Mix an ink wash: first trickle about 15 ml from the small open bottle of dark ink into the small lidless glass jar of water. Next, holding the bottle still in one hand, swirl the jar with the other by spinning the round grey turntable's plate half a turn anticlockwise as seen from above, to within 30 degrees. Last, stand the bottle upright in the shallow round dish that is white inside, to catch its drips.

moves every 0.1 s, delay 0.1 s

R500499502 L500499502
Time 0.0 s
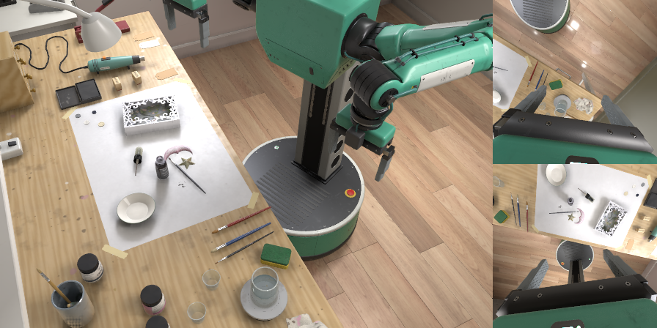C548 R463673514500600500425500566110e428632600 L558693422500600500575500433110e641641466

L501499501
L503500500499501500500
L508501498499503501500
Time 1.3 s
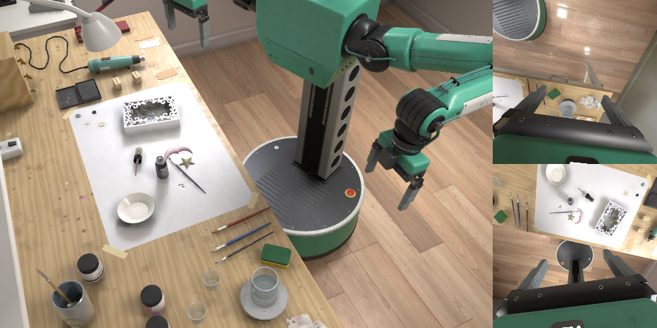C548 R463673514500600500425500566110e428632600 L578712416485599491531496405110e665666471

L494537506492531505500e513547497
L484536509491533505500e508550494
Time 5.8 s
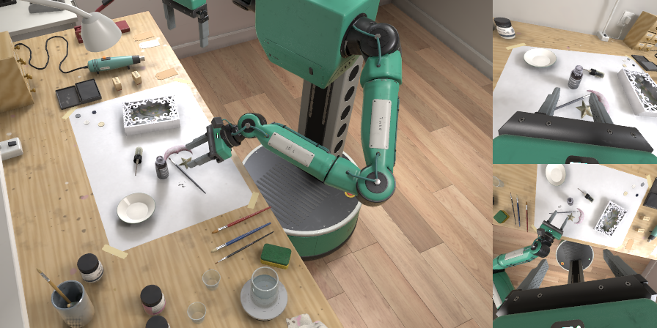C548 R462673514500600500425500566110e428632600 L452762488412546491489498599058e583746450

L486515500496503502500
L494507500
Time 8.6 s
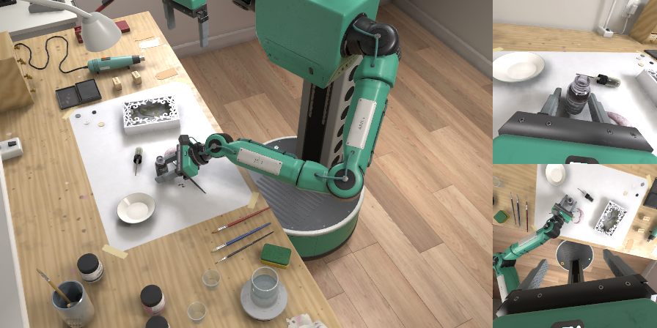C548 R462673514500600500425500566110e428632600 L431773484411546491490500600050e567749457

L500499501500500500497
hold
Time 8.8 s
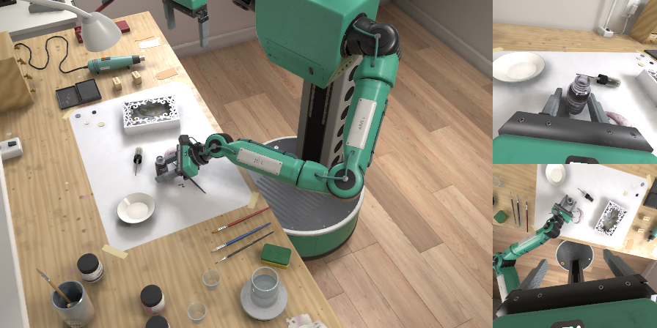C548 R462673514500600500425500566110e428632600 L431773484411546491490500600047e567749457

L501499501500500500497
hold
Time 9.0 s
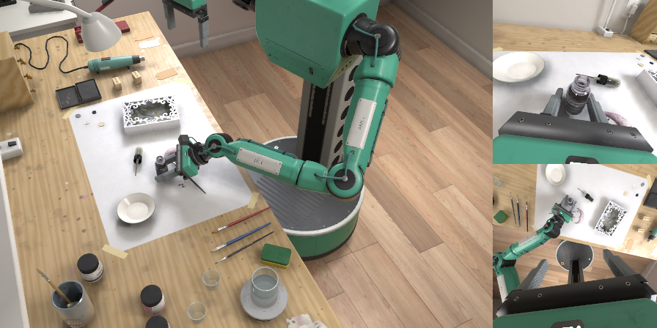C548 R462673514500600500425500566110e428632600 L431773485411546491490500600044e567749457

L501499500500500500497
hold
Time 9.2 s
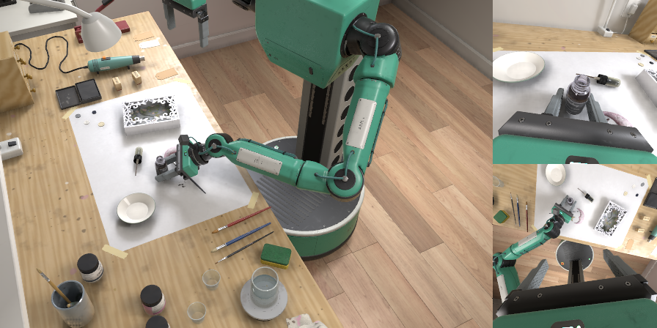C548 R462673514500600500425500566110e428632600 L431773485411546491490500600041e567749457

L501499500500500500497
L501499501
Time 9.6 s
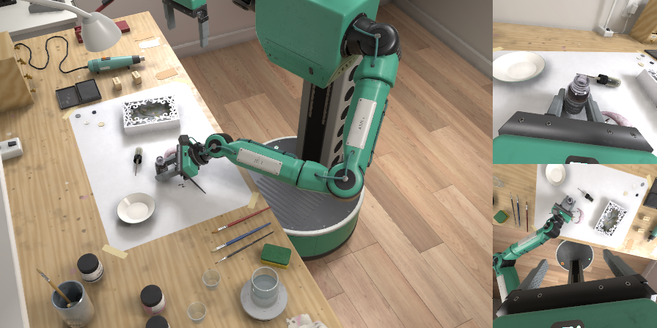C548 R462673514500600500425500566110e428632600 L431773484411545491490500600035e567749457

L501499500500500500497
hold
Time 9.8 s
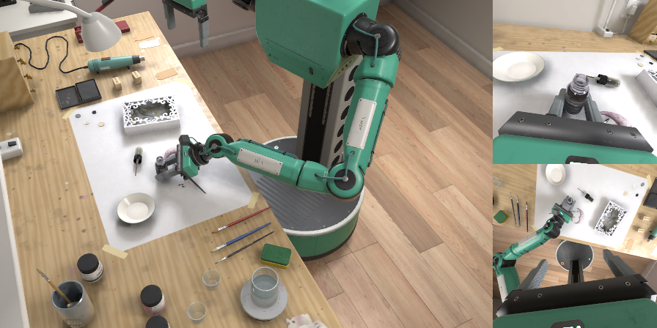C548 R462673514500600500425500566110e428632600 L431773485411545492490500600035e567749457

hold
hold
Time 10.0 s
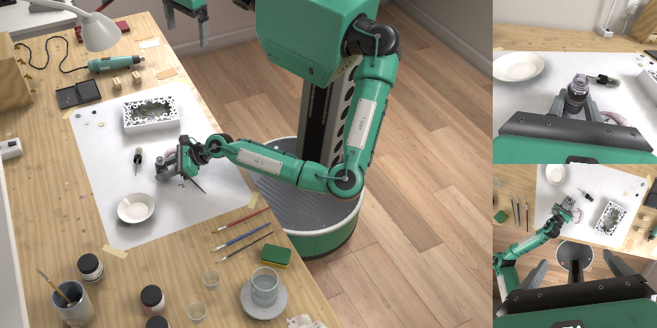C548 R462673514500600500425500566110e428632600 L431773484411546491490500600035e567749457

hold
hold
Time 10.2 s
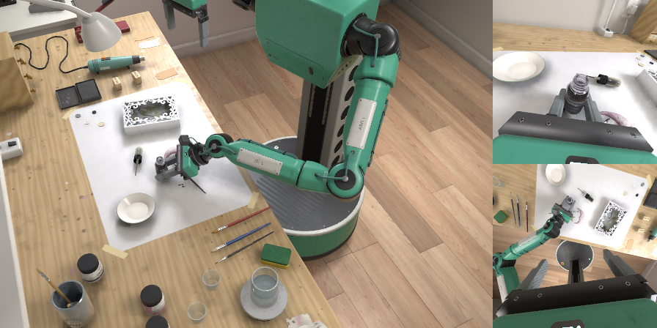C548 R462673514500600500425500566110e428632600 L431773484411546491490500600035e567749457

L501490500
L503480498
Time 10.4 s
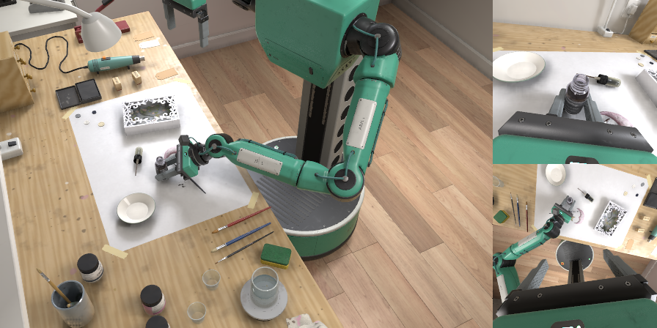C548 R462673514500600500425500566110e428632600 L431773484411546491490500600035e567749456

L508470491501498500500
L514466482502495500500
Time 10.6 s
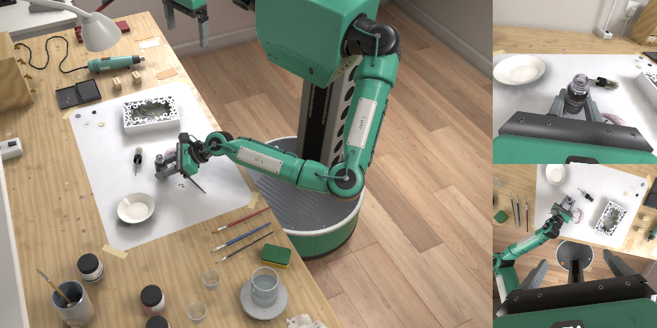C548 R462673514500600500425500566110e428632600 L432768484411546491490500600035e568745454

L521464471504489500500e516489489
L527468464507485499500e520494491
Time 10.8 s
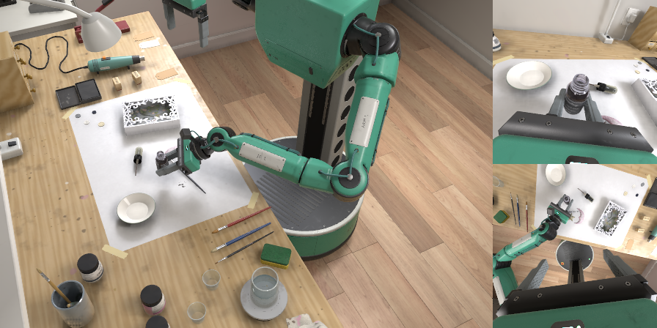C548 R462673514500600500425500566110e428632600 L435760479412546488485498599035e571743451

L530476460508483499500e523495491
L531481459508483500500e523495492
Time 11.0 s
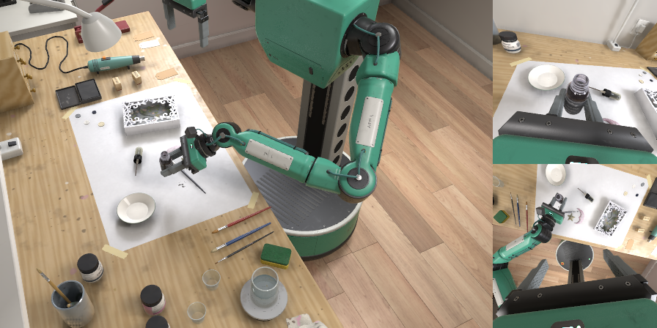C548 R462673514500600500425500566110e428632600 L443754469415548478471491595035e576741449

L531485459508482500500e523496494
L531488460508482499500e521497495
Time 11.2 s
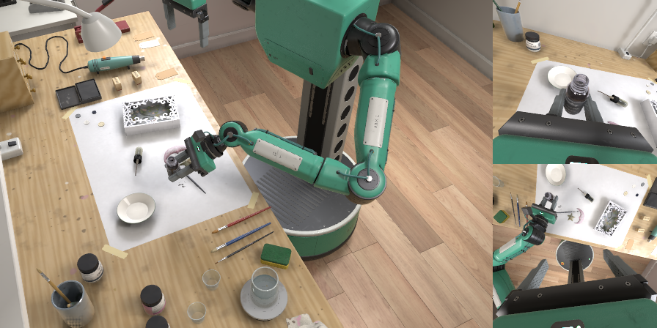C548 R462673514500600500425500566110e428632600 L449750460418549471459485590035e581741448

L531490460508482499500
L531493460508482499500
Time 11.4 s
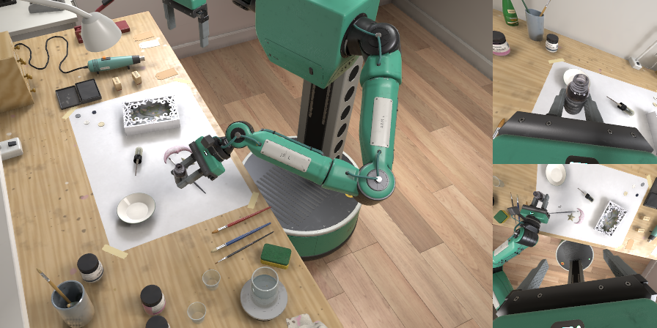C548 R462673514500600500425500566110e428633600 L454749454421551465450482585035e586740447

L531494460508482499500
L531495461508482499500
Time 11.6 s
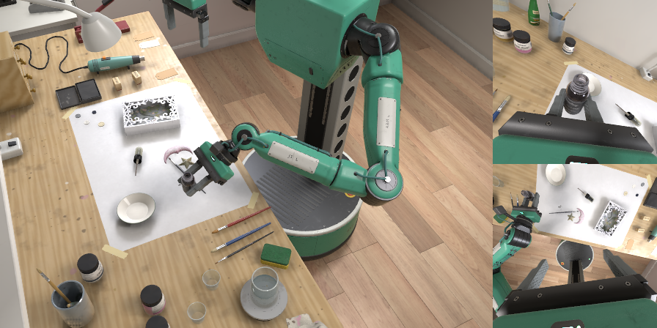C548 R462673514500600500425500566110e428633600 L462747443428555457437476574035e590739446

L532496460508482499500
L532497460507482500500
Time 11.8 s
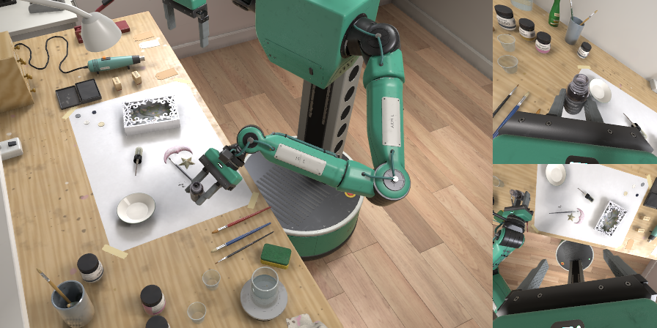C548 R462673514500600500425500566110e428633600 L467747437433557453430473567035e594737445

L533498460507482500500
L533499459508483499500
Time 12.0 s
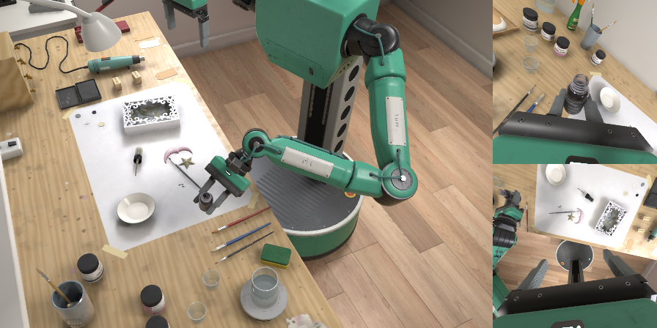C548 R462673514500600500425500566110e428633600 L474747428439560448423470555035e598737445

L535499457508483499500
L535500458508483499500
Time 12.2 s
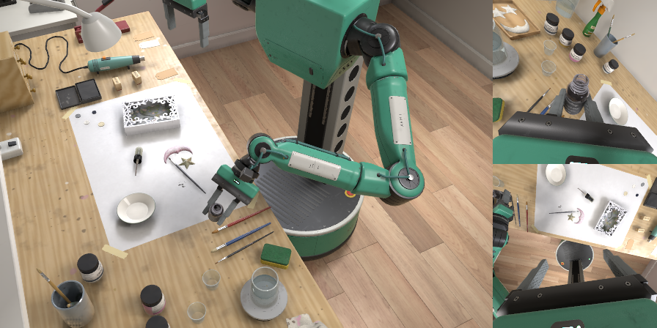C548 R462673514500600500425500566110e428633600 L483747417448564444415467540035e601735444

L534501460507484499500
L531501463506486499500
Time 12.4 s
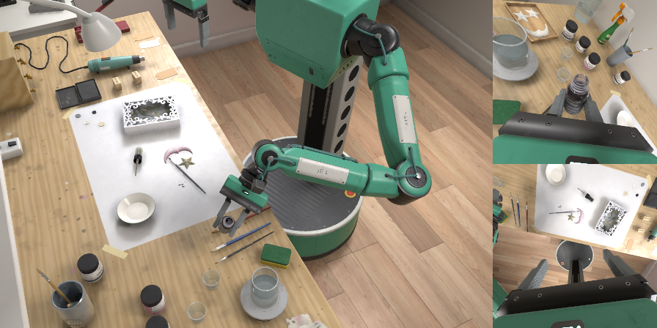C548 R463673514500600500425500566110e428633600 L488747410454567442411465531035e604733444

L524501471504489499500
L518500479503493500500
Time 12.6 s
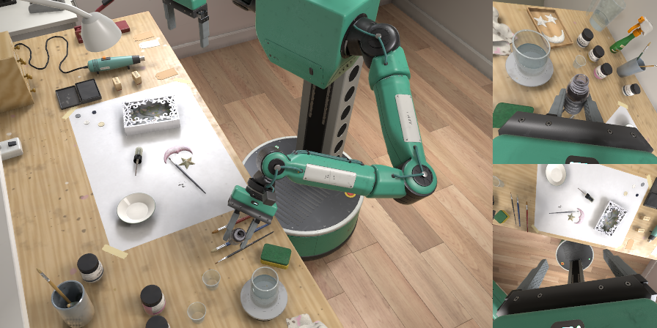C548 R463673514500600500425500566110e428633600 L494748402460570441409465521035e607732444

L509499490501497500500
L503499498
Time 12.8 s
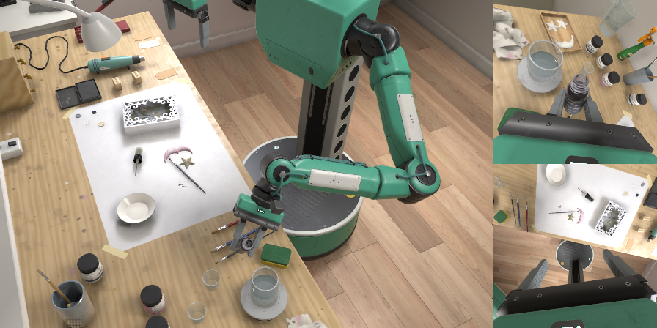C548 R462673514500600500425500566110e428633600 L498748398462571441408464517035e608732444

L500499502
hold
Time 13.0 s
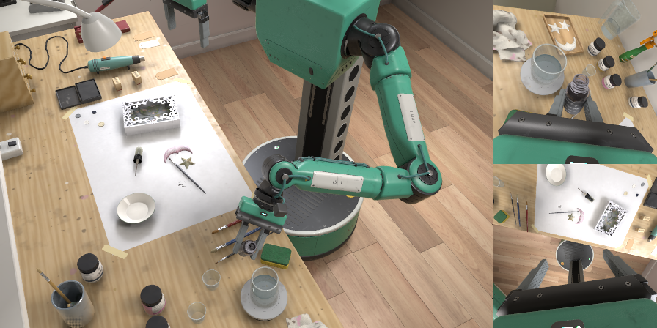C548 R463673514500600500425500566110e428633600 L498748398462571441408465516035e608732444

hold
hold
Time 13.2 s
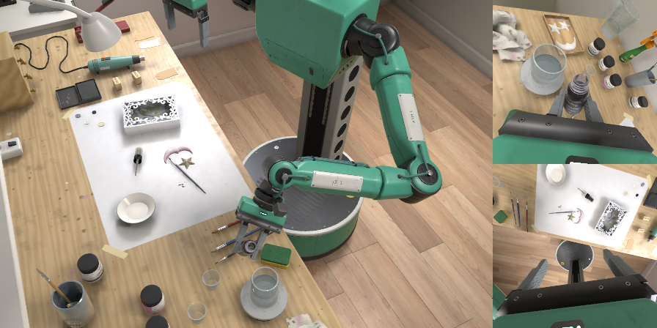C548 R462673514500600500425500566110e428633600 L498748398462571441408465517035e608732444

hold
L499498502
